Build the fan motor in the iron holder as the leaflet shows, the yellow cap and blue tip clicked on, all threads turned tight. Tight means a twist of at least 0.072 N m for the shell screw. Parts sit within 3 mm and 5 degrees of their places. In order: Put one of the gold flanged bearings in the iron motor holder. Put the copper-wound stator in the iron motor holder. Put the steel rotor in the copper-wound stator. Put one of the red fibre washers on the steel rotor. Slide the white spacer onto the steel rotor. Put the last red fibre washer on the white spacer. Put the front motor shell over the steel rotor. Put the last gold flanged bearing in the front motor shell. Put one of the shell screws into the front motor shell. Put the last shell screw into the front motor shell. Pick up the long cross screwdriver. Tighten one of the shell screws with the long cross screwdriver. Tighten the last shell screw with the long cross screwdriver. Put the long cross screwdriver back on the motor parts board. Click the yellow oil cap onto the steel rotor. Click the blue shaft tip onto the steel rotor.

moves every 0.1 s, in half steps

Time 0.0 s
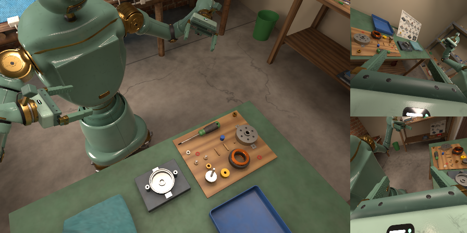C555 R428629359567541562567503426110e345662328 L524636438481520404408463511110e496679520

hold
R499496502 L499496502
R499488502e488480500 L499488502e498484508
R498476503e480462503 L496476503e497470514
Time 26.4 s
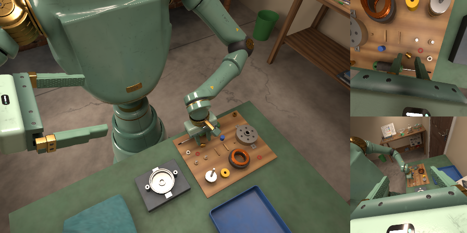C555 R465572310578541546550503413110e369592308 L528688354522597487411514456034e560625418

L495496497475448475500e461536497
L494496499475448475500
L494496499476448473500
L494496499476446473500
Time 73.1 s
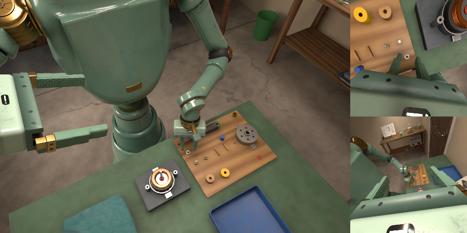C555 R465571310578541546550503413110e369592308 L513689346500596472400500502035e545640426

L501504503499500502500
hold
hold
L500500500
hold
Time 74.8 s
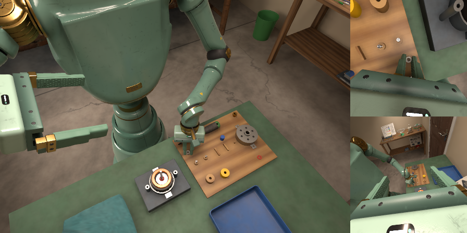C555 R465571310578541546550503413110e369592308 L514699346500596472400501503015e544641427

L502498501
hold
hold
hold
L500488500
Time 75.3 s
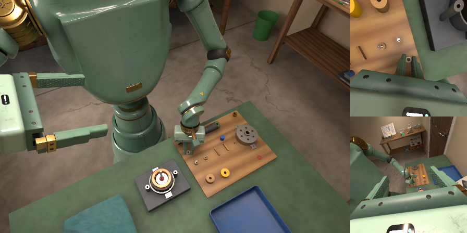C555 R465571310578541546550503413110e369592308 L514699346500596472400501503015e544641428

L500474500
L500450500e504496497
L497430496
L490416490502498501500
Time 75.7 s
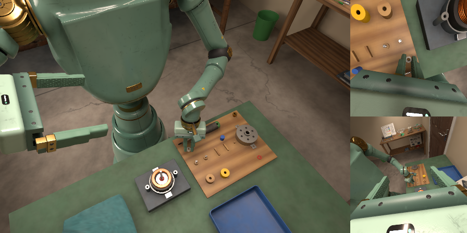C555 R465571310578541546550503413110e369592308 L514690346500596471400501503015e545640427

L482410479
L468414464
L455424450500498500500
L444438439
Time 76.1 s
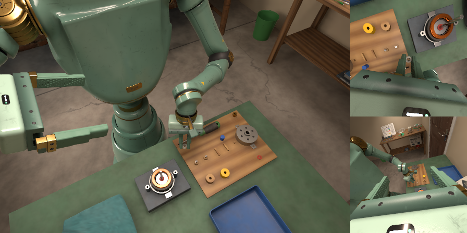C555 R465571310578541546550503413110e369592308 L507672339500596472400500502015e543638415

L438450434500498500500e448492412
L441458437e446490420
L447464443498498499500e451486432
L453474449e457484442
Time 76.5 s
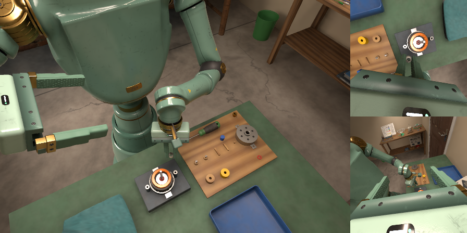C555 R465572310578541546550503413110e369592308 L497664327500596472400500501015e533636398

L456484452e460484453
L467498465
L478506478
L491506491
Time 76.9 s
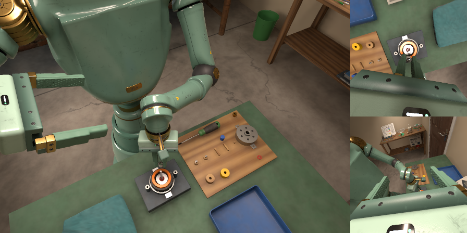C555 R465572310578541546550503413110e369592308 L488662318500596472400501500015e526633390

hold
hold
hold
L502502492
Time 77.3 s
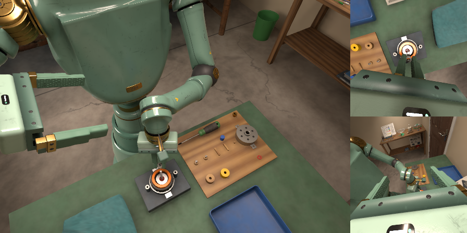C555 R465571310578541546550503413110e369592308 L488662318500596472400500500015e526633390

L503504483
L503508483
L501510489
L500512496
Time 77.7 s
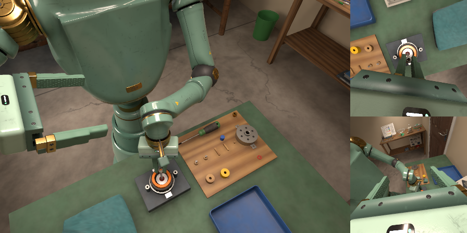C555 R465572310578541546550503413110e369592308 L488664314500596472400500500015e526632389

L500514500
L499522502
L499530502
L499542502
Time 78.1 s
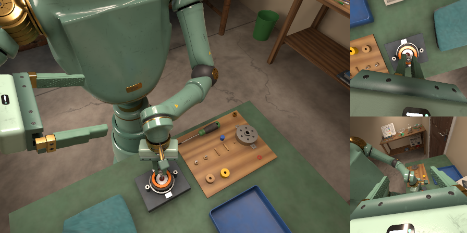C555 R465571310578541546550503413110e369592308 L488669314500596472400500500015e525633390

L500552500
L500552500
L499546502
L499534502
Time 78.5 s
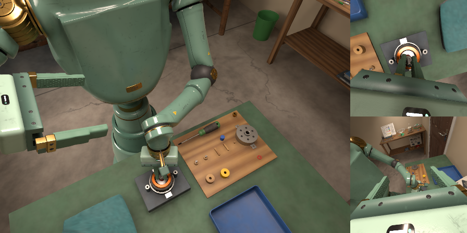C555 R465571310578541546550503413110e369592308 L488679314500596472400500500015e525635392

L499520502
L500508500
hold
hold
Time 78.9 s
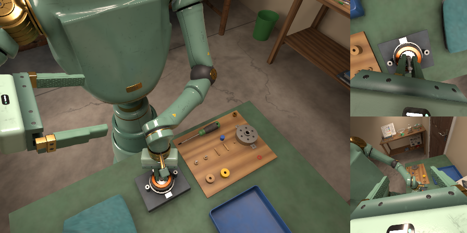C555 R465571310578541546550503413110e369592308 L488682314500596472400500500015e525635392

hold
L499498502500500500510
L499498502500500500505
hold
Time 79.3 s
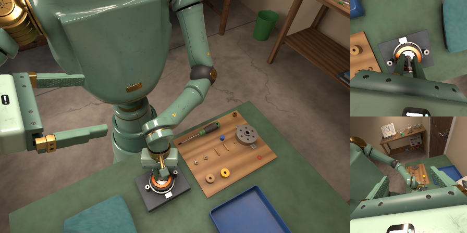C555 R465571310578541546550503413110e369592308 L488682314500596472400500500020e525635392

hold
L502492501
L502482501
L500460500e497498496
L500436500
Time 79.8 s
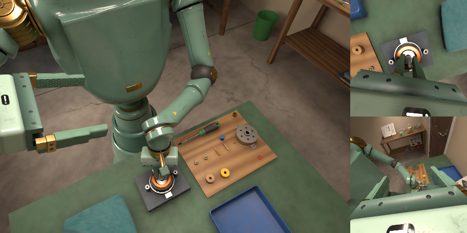C555 R465571310578541546550503413110e369592308 L488678314500596472400500500020e525635392

L500424500
L500424500
L510438503502496501500
L524458506503494502500
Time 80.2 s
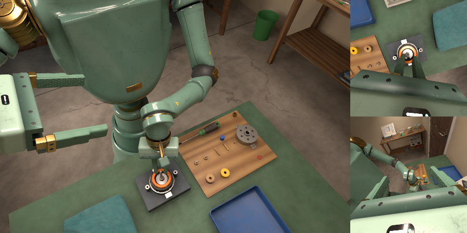C555 R465571310578541546550503413110e369592308 L489663315500596472400500499020e526632389

L543480513504492500503
L559500517506490501500
L577514522506486501500e536508529
L596524528508482502500e544508540
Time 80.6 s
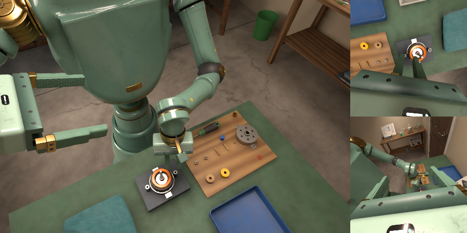C555 R465572310578541546550503413110e369592308 L501662318501597475400499492023e532632392

L610526533511480501504e551504544
L616526535511480501500e554498544
L618528536510480503500e551496544
L619528534510480503500e547492542
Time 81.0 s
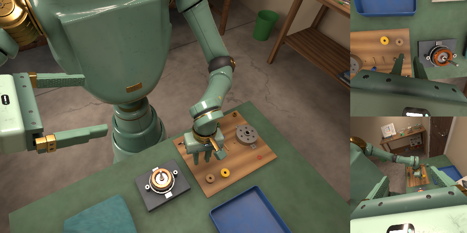C555 R465572310578541546550503413110e369592308 L522667324502598481402498479027e543633402

L619526534512480502505e543488538
L618526536511478501500e539488533
L618526536510478503500e536486529
L618526536510478503500e531484522
